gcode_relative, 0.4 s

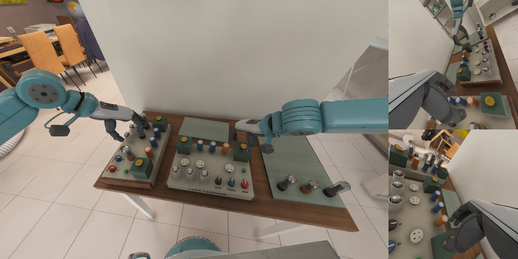R 420 -207 160, -3 -1 -100, 91 42 -3, 43, tips 15 18 125, 21 76 125, 4 76 126. L 460 175 215, 1 0 -100, -43 90 0, 45, tips 15 -17 124, 21 -77 125, 4 -77 125. Base. Head -6 47. Camera 145 -9 552, 68 -7 -73, -11 -99 0

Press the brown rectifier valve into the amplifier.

T1 G91 G1 X-2.6 Y-41.7 Z0.2 A0.1 B0.1 C15.8 S42.9
T2 G91 G1 X0.0 Y0.0 Z0.0 A0.0 B0.0 C0.0 S44.7
